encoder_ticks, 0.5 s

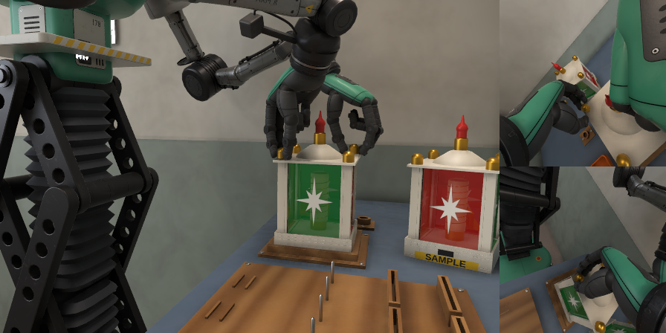R joints 46 19 -64 80 84 -82 -78, 372 26 973, 0 -2 -100, -60 80 -1, 17, tips 15 31 125, 24 63 126, 7 63 126, -10 40 66, -22 39 60. L joints 13 28 -30 106 18 -66 20, 471 132 972, 2 0 -100, -96 27 -2, 21, tips 10 -32 123, 23 -72 125, 6 -62 124, -10 -40 64, -21 -39 57. Torso joints 450. Base. Camera 522 -605 1028, -31 94 -13, 95 31 0
2572,2261,1324,2959,2999,1112,1159,17,15,31,125,24,63,126,7,63,126,-10,40,66,-22,39,60,2192,2364,1708,3257,2252,1294,2277,21,10,-32,123,23,-72,125,6,-62,124,-10,-40,64,-21,-39,57,450,0,0,2048

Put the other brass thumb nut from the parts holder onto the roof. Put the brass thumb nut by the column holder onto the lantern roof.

2587,2239,1317,2918,3022,1075,1076,0,16,45,120,23,55,124,6,56,123,-10,40,63,-21,39,56,2188,2332,1710,3259,2184,1254,2354,0,16,-45,120,23,-67,124,6,-57,122,-9,-40,59,-21,-40,54,451,0,0,2048
